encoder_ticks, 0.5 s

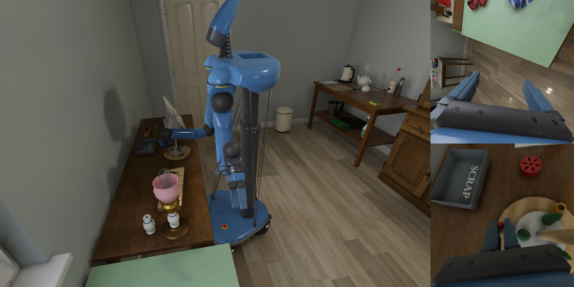R joints -21 5 101 -38 -103 -101, 491 -200 827, 22 -55 -80, -92 -38 1, 13. L joints 92 6 140 0 -103 99, 68 649 1030, -2 68 -74, 17 -72 -67, 94. Torso joints 646. Base. Camera 182 1246 1668, -5 -86 -50, -100 8 -5
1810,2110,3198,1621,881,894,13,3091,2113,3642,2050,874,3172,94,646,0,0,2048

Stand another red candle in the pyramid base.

1810,2110,3197,1621,883,895,30,3091,2113,3642,2050,874,3172,94,645,0,0,2048
